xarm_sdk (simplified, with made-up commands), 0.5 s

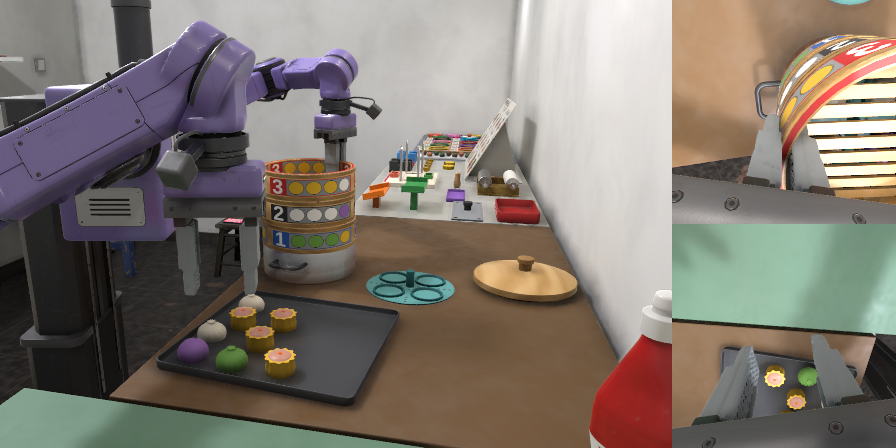R 281 -479 1091, 0 0 -100, -100 -3 0, 50. L 404 176 1090, 0 0 -100, -57 -82 0, 11. Base. Camera 396 -1025 1303, 1 96 -27, 100 -1 0
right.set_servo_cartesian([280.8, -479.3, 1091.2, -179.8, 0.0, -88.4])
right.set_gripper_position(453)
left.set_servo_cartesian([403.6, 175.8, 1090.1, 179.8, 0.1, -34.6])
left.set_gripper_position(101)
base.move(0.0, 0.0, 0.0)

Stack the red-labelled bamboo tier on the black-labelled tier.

right.set_servo_cartesian([280.7, -479.6, 1091.1, -179.8, 0.1, -88.4])
left.set_servo_cartesian([403.7, 175.8, 1087.6, 179.7, 0.1, -34.6])
left.set_gripper_position(304)
